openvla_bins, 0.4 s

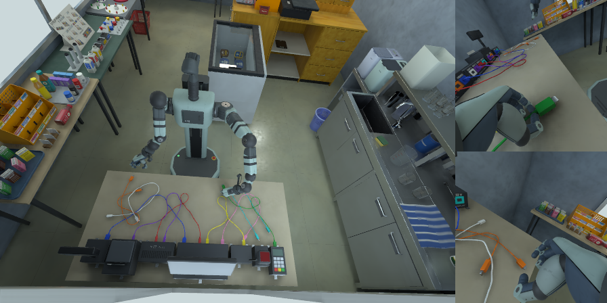R -556 108 1301, -11 85 52, -99 -7 -9, 22, tips 13 15 90, 13 63 92, 5 37 62, -8 34 55. L -22 271 1425, -26 19 95, 92 -26 30, 0, tips 15 -30 90, 16 -44 92, 5 -37 58, -8 -34 52. Base. Camera 1336, 12 -55 -83

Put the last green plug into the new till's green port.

128 128 128 128 128 128 72 128 128 128 128 128 128 128 128 128 128 128 128 130 119 114 128 128 128 0 127 131 130 127 125 130 128 128 126 128 128 126 128 128 128
